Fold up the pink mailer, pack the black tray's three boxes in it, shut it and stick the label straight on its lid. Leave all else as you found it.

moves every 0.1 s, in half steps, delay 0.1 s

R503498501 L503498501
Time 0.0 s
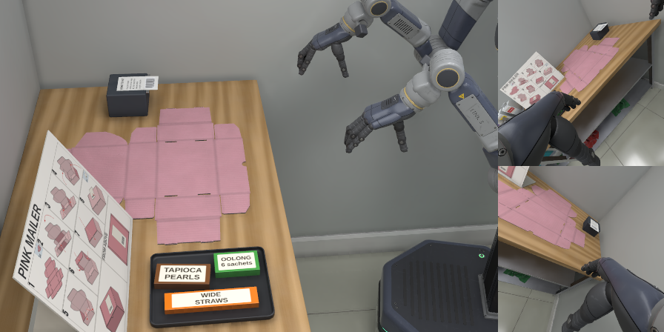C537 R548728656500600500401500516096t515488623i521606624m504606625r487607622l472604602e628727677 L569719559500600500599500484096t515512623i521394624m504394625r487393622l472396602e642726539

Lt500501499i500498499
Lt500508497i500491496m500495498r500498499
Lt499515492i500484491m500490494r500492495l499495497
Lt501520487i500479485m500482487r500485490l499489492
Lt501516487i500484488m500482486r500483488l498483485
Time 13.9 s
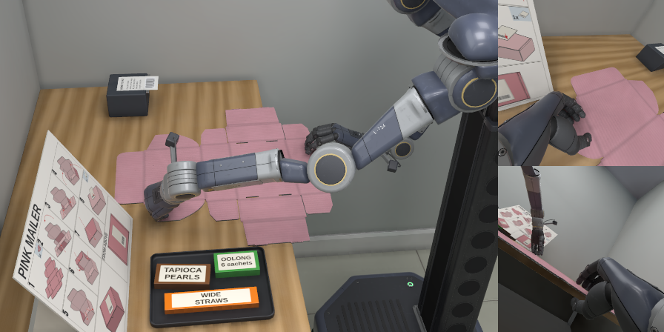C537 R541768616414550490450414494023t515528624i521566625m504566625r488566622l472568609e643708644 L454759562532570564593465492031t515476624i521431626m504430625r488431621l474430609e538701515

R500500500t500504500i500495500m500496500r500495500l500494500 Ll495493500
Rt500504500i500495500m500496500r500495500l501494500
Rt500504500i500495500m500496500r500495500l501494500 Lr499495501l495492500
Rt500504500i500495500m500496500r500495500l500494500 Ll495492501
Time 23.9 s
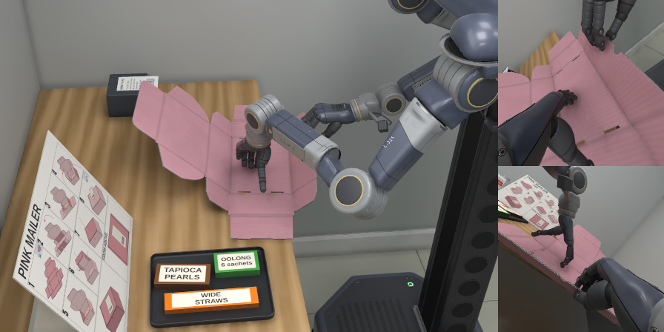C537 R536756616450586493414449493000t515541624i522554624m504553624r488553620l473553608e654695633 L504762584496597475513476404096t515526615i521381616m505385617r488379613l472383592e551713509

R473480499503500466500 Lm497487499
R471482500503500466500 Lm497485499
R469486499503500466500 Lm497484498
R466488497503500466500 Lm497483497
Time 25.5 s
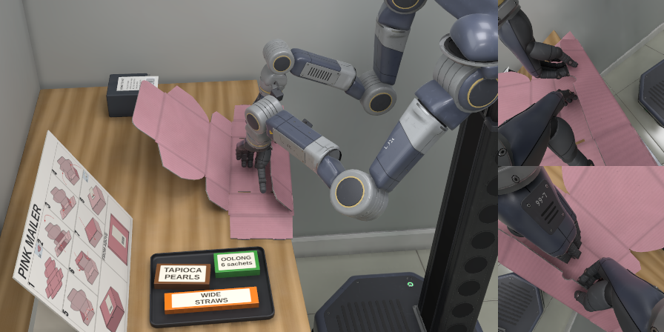C537 R513757616551586500414551499000t514540624i522553624m504554624r487554622l472557610e577731636 L504762583496597476513476404096t515526615i521381616m503372614r488379613l472383592e551713509

R520476506499502522500t502499501i505500500m500500499r500500499l502498499 Lm498491498
R532462512492504532500t502498500i504501500m500502500r500502500l501500499
R531456517487506530500t501498500i502503500m500503500r500504500l500503500 Lm502511504
R529456522484506529500t500498499i503504500m500505500r500505500l500505500 Li500498500m503514505
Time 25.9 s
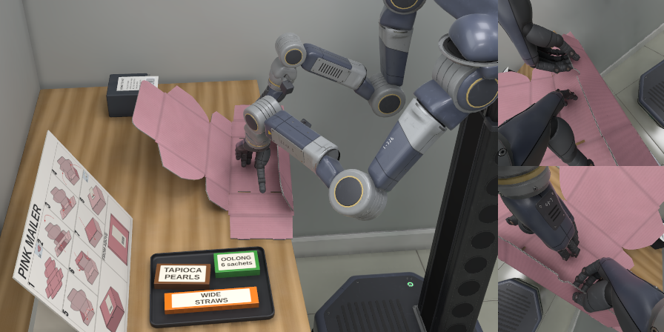C537 R518750617533594494406533499004t516536625i526554624m504555624r487556621l473557609e590733633 L504762583496597476512476404096t515526615i521382616m501367613r488379613l472383592e551713509

R530460533482506528500t499488499i501513501m500513501r501508499l500510501 Lm503513504
R535462559480506524500t499483499i499514501m500514501r500513500l498514501 Li500497499m502512504
R539466583476504519500t500487500i496512501m500511501r500512501l499512500 Lm502510503
R536476591474504516500t500495500i495506500r500508501l500508500 Li500496498m501509503
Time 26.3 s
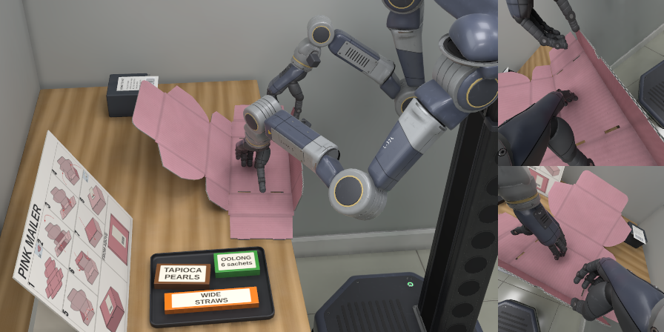C537 R526740631513596475401513500035t515521624i525570625m504571625r487570622l472572609e605730625 L504762584496597476512477404096t515526615i521383617m504378615r488379613l472383592e551713509

R530488587475504513500i496502500 Lm501509504
R523502582475502513500t500501500i497501500l500501500 Li500495497m501508503
R514516577475500513500
R508546573476500511500 Li500495498m501508504
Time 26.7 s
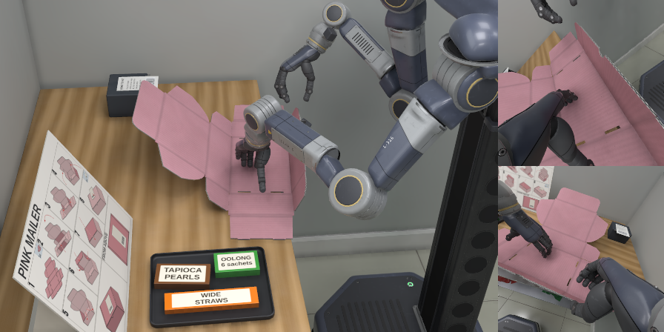C537 R530741647503591459400504500035t515521624i521572625m504572625r488572622l473574609e599731621 L504762584496597476513476404096t515526615i521379615m504381615r488379613l472383592e551713509

R504566564479500507500 Li500500501m501506505
R500546535486502504500 Li500502501
R500514509 Li500503501
R500500500502500499500 Lm500504505
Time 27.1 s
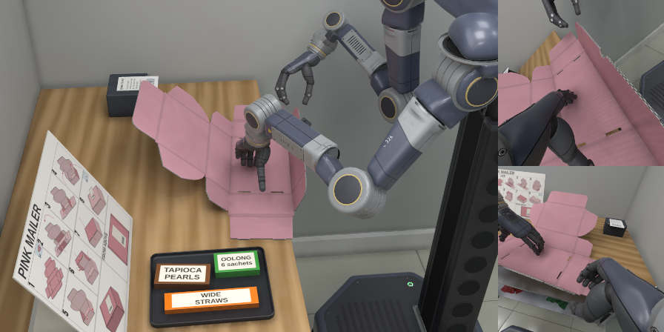C537 R530750655499586449400500500035t515521624i521572625m504572625r488572622l473574609e595732623 L504762585496597476513476404096t515526615i521380615m505382615r488379613l472383592e551713510

Lm500504505
R498508496 Lm500504505
R494542481 Lm500504505
R487572466
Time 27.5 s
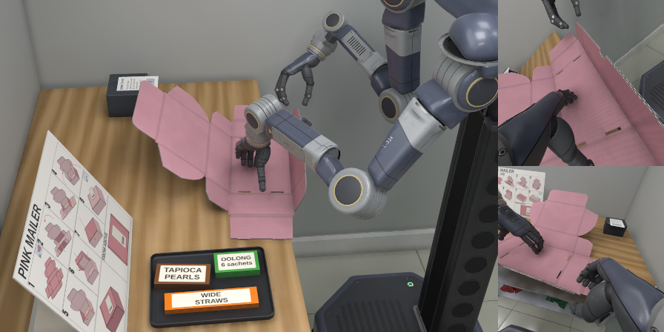C537 R530756652500586450400500500035t515521624i521572625m504572625r488572622l473574609e597731622 L504762585495597476513477404096t515526615i521380615m504381617r488379613l472383592e551713509

R475552474
R458512490 Lm500503504
R437486495 Lm500503504
R424476487
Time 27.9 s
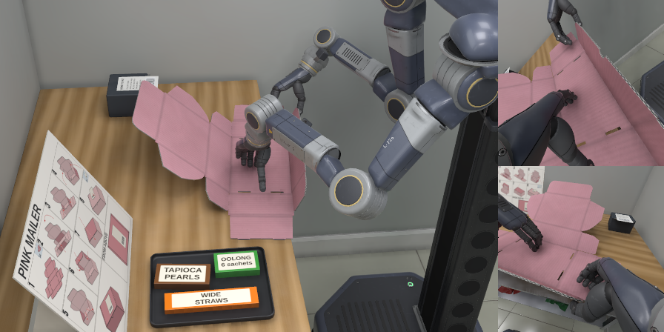C537 R521759649500586450400500500036t515521624i521572625m504572625r488572622l473574609e597732624 L504762584495597476513477404096t515526615i521380615m504381617r488379613l472383592e551713509

R434472466
R454470446t500503500
R483470431 Lm499502503
R508476424 Lm499501503
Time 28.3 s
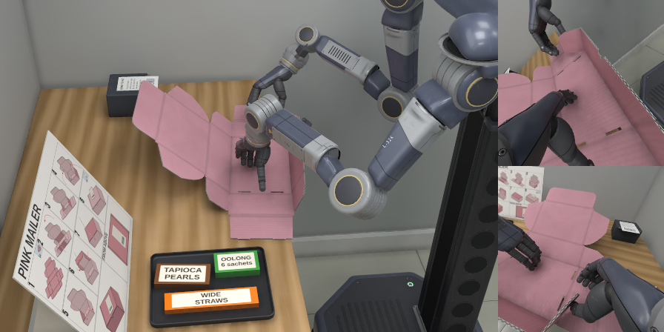C537 R511753639500587450400500500035t513521624i521572625m504572625r488572622l473574609e597732626 L504762584495597476513477404096t515526615i521380615m505381617r488379613l472383592e551713509

R530488425t502502500
R539500439498500501500 Lm499501503
R508504494487500499500t503500500
R471502552476500500500
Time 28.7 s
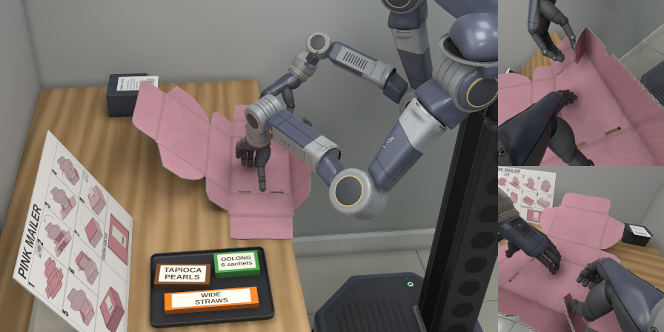C537 R515751630500583445400500500033t516523624i521572625m504572625r488572622l473574609e606730622 L504762584495597476513477404096t515526615i521380615m504380617r488379613l472383592e551713509

R452500578471500500500
R449502582474500501500t500499500
R449504582483500501500t499499500 Lm499501502
R450508579491500500500
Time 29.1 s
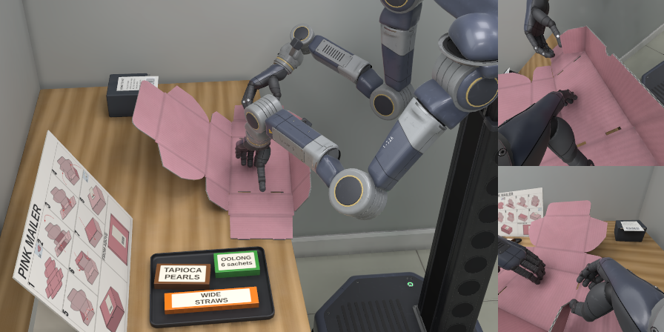C537 R503751647500573431400500500034t516522624i521572625m504572625r488572622l473574609e586732633 L504762584495597476513477404096t515526615i521380615m504381617r488379613l472383592e551713509

R447512574496502500500e436492559
R442516563496502500500
R431524541
R421532520
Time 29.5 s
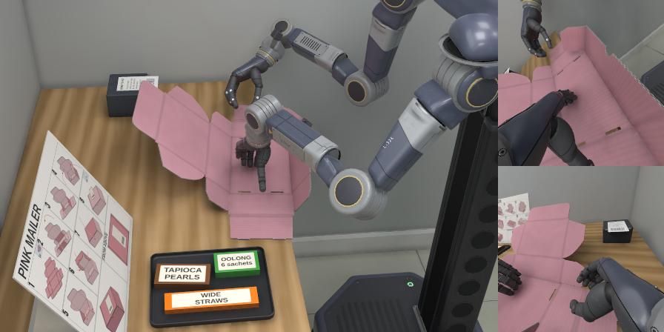C537 R489756659500570429400500500034t515522624i521572625m504572625r488572622l473574609e572730645 L504762584495597476513477404096t515526615i521380615m504381617r488379613l472383592e551713509

R429532503
R447528489 Lm499500502
R473514464
R500498445
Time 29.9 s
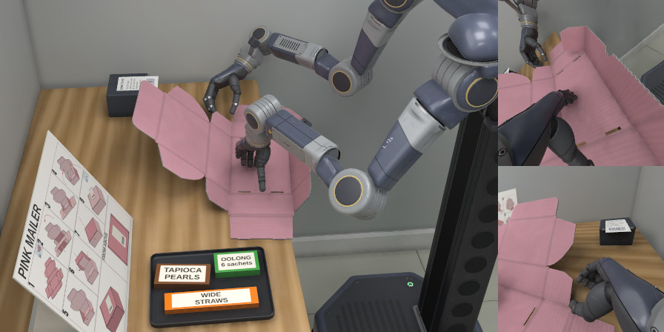C537 R479760656500571429400500500034t515522624i521572625m504572625r488572622l473574609e566727648 L504762584496597476512477404096t515526615i521380615m504381616r488379613l472383592e551713509

R535482460 Lm498499503
R561474489
R572482499498500501500
R574494494
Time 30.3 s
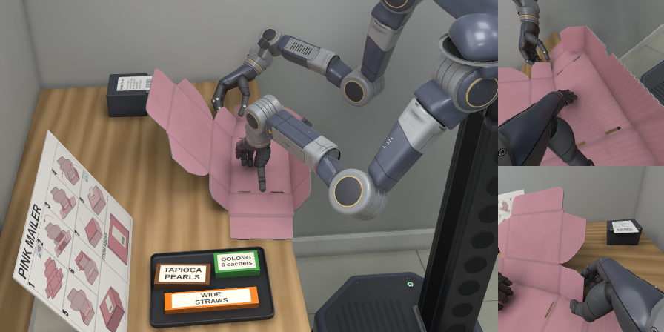C537 R491756651499571430400499501035t515522624i521574625m504572625r488572622l473574609e576731641 L504762584496597476512477404096t515526615i521380615m504380617r488379613l472383592e551713509

R571498477i500498500 Lm499499503
R564498463i500497500
R549496448
R531494436i500496500
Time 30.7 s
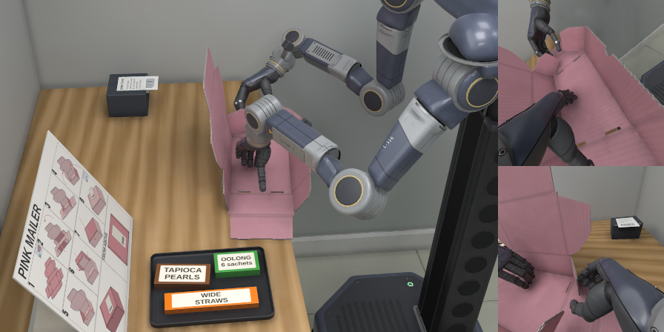C537 R505755641498571429400499501031t516526623i521572626m504572625r488572622l473574609e588733632 L504762584495597476513477404096t515526615i521380615m504380617r488379613l472383592e551713509

R505490432 Lm499499502
R485488430t498493502
R459488442t498492502
R448494462
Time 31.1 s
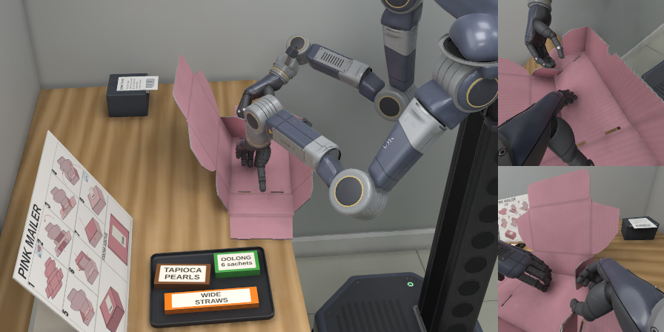C537 R500752628500571429400500500035t515521625i521569625m504572625r488572622l473574609e593732629 L504762584495597476513477404096t515526615i521380615m504380617r488379613l472383592e551713509

R473502518497500499500t500500499i500501500 Lm499499502
R505506575494502501500t500501499 L506522493484496494500
R522506600492506501500i500502500 L510518498477486493500
R529504601492510501500t500497500i500506500m500504500r500504500l500504500 L516514502469476490500
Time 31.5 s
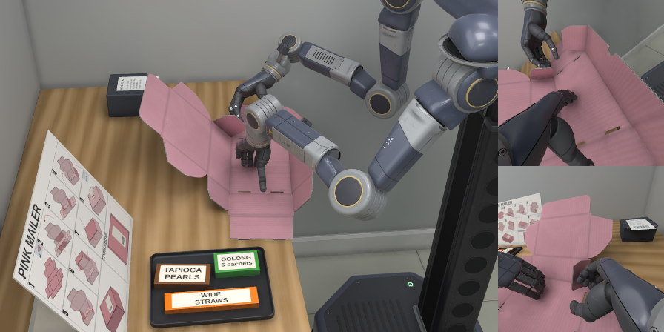C537 R501753643497567426400499503035t515521624i521571625m504572625r488572622l473574609e587733633 L505761585499596472518473406096t515526615i521380615m504380617r488379613l472383592e550713510

R535502594491516504500t500488500i500514500m500513500r500512500l500513500 L516512502467470489500
R541500587491520504500t500482500i500519500m500518500r500518500l500516499 L516514502466468487500e465476540
R559502574493524503500 L518514501466468487500
R576504563495528502500 L517514499466468487500m498499502
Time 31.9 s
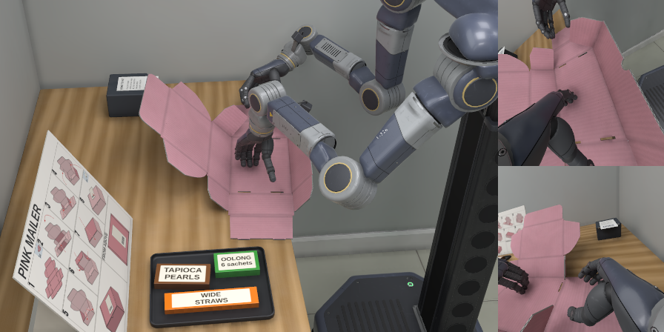C537 R510753660484563424402497518069t515505624i521589626m504589625r488589622l473590609e586732633 L508759587510592461534460415096t515526615i521380615m505380617r488379613l472383592e545709516

R583506555495528502500l500502499 L517516499469466485500
R583510553493528505500 L518518496473464483500m497500502
R579518550492532506500l500501500 L517520495477464484500
R570524545493532505500l500499501 L517520495479464483500
